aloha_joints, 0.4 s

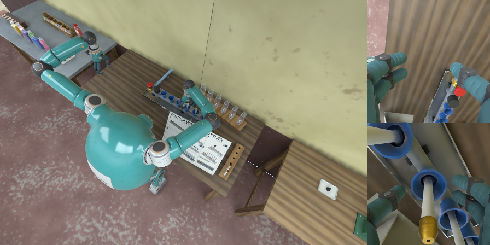R joints 92 43 -75 88 -92 85 -86, 503 -88 110, 0 0 -100, 87 -50 0, 60, tips 0 -39 146, 12 38 146, -12 38 146. L joints 87 122 -61 114 -64 97 32, 298 470 316, 1 0 -100, 97 24 1, 56, tips 0 37 145, 12 -36 147, -12 -36 147. Torso joints 469. Base. Camera -142 -476 1219, 41 26 -88, 58 -81 3
[1.519, 2.125, -1.063, 1.997, -1.117, 1.696, 0.555, 0.44, 0.000, 0.037, 0.145, 0.012, -0.036, 0.147, -0.012, -0.036, 0.147, 1.606, 0.753, -1.308, 1.541, -1.600, 1.491, -1.497, 0.48, 0.000, -0.039, 0.146, 0.012, 0.038, 0.146, -0.012, 0.038, 0.146, 0.469, 0.000, 0.000, 0.000]

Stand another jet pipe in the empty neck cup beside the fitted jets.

[1.517, 2.122, -1.065, 1.997, -1.119, 1.694, 0.556, 0.45, 0.000, 0.037, 0.145, 0.012, -0.036, 0.146, -0.012, -0.036, 0.146, 1.614, 0.753, -1.302, 1.538, -1.589, 1.501, -1.499, 0.48, 0.000, -0.040, 0.146, 0.012, 0.038, 0.146, -0.012, 0.038, 0.146, 0.469, 0.000, 0.000, 0.000]
